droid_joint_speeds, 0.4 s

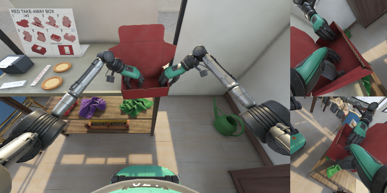R joints 57 28 -41 67 89 -85 -75, 551 -125 845, 0 11 -99, -11 99 11, 3, tips 16 50 122, 21 68 124, 4 69 124, -13 69 121, -28 70 109. L joints 50 21 -37 78 67 -77 -56, 565 62 838, 12 0 -99, -11 99 -2, 40, tips 16 -19 124, 21 -74 125, 4 -75 125, -12 -75 121, -27 -77 109. Torso joints 242. Base. Head 0 45. Camera 133 0 1288, 62 0 -79, 0 -100 0

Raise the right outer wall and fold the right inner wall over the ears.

[0.05, -0.04, -0.11, 0.02, -0.16, 0.01, 0.11, 1.00, -0.002, -0.002, 0.001, 0.000, 0.000, 0.000, 0.000, 0.000, 0.000, 0.000, 0.000, 0.000, 0.000, 0.000, 0.000, 0.00, 0.00, 0.00, -0.01, 0.00, 0.00, -0.01, 0.60, -0.003, 0.001, 0.002, 0.000, 0.000, 0.000, 0.000, 0.000, 0.000, 0.000, 0.000, 0.000, 0.000, 0.000, 0.000, 0.000, 0.000, 0.000, 0.000, 0.00, 0.00]
